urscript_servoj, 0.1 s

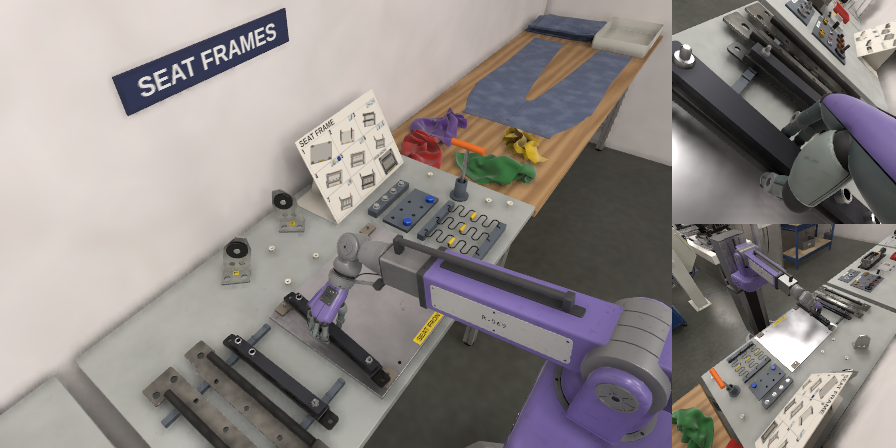R joints 2 79 80 38 -80 -95, 593 94 56, 0 0 -100, 8 100 0, 33, tips 18 24 122, 24 72 123, 4 71 123, -12 70 119, -27 67 108. Torso joints 716. Base. Camera 163 560 999, 48 -56 -68, -79 -62 -4
servoj([0.0344, 1.3739, 0.080, 0.6605, -1.3877, -1.6584])
rq_move(164)
set_thumb([0.018, 0.024, 0.122])
set_index([0.024, 0.072, 0.123])
set_middle([0.004, 0.071, 0.123])
set_ring([-0.012, 0.070, 0.119])
set_little([-0.027, 0.067, 0.108])
set_torso([0.716])
set_base([0.000, 0.000, 0.0000])

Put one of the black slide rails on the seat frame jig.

servoj([0.0331, 1.3789, 0.080, 0.6588, -1.3969, -1.6604])
rq_move(205)
set_thumb([0.023, 0.075, 0.089])
set_index([0.020, 0.038, 0.111])
set_middle([0.005, 0.053, 0.116])
set_ring([-0.012, 0.062, 0.118])
set_little([-0.026, 0.067, 0.108])
set_base([0.000, 0.000, -0.0005])
